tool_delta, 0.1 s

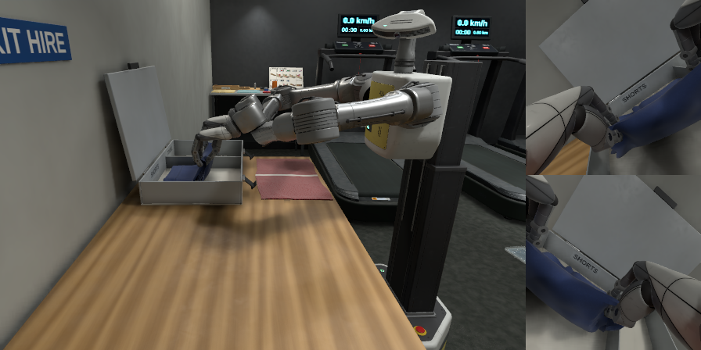R -211 358 1300, -33 94 -2, -94 -33 -5, 1, tips 16 37 134, 27 54 136, 2 55 137, -11 50 131. L -202 358 1111, -32 95 -2, 95 32 5, 2, tips 16 -37 134, 25 -56 136, 2 -55 137, -11 -50 131. Base. Camera 479, 1 34 94, 100 -2 0

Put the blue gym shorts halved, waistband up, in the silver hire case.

R500495502501500500499t504534484i492479490m504486493r500501500 L500505502500500500498t505465484i495522490m504512494r500498500 B500500500
